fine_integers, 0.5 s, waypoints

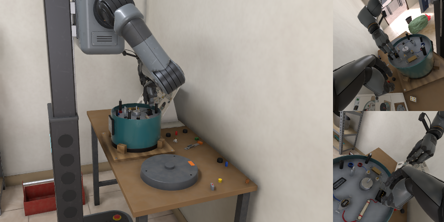R 300 63 222, 0 1 -100, -1 100 1, 31, tips 17 23 123, 26 70 125, 6 70 125, -13 41 66. L 332 250 274, 1 0 -100, -17 99 0, 17, tips 17 -30 123, 25 -64 124, 6 -64 124, -13 -40 66. Base. Camera -178 -1300 682, 37 87 -33, 93 -37 5
30039,6283,22170,85,-31370,-120,3074,1674,2295,12346,2560,6987,12477,560,7050,12498,-1316,4065,6598,33189,25030,27368,-2597,31253,19,1734,1691,-2983,12323,2504,-6376,12422,560,-6359,12416,-1309,-3999,6637,0,0,0

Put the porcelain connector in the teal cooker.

35082,2614,26095,-3200,-31244,-140,3055,1674,2263,12368,2572,6927,12430,560,6990,12455,-1336,4085,6595,34070,25683,25774,1096,31321,-8,2377,1691,-2694,12323,2504,-6670,12423,560,-6742,12417,-1319,-3998,6647,10,0,-3
